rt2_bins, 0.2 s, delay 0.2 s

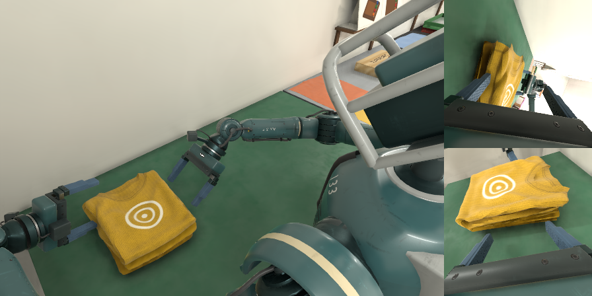R 494 121 41, 1 79 -62, 100 -2 0, 110. L 539 346 104, 24 -91 -34, 8 -33 94, 110. Base. Camera -24 410 638, 61 -50 -62, -65 -76 -1

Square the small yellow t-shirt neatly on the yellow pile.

0 128 130 125 128 128 128 0 128 128 128 128 128 128 0 128 128 128
